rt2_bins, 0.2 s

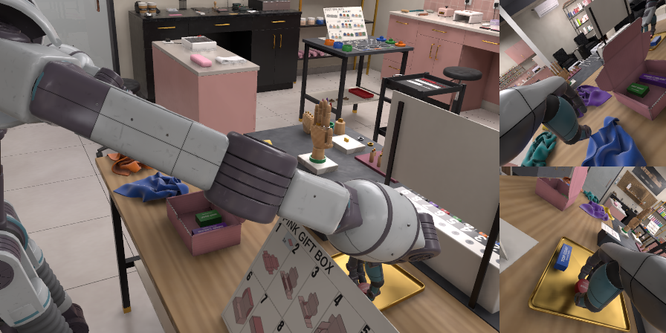R 711 -433 33, 3 0 -100, 10 99 0, 32, tips 21 31 153, 30 81 155, 6 85 154. L 428 279 183, 19 -6 -98, -93 30 -20, 31, tips 21 -32 153, 30 -83 154, 6 -83 154. Base. Camera 36 -1096 794, 42 80 -44, 89 -45 3

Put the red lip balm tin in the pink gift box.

0 128 128 147 128 128 128 219 128 129 128 128 128 128 128 128 128 128 128 128 128 128 128 189 128 128 128 128 128 128 128 128 128 128 128 128
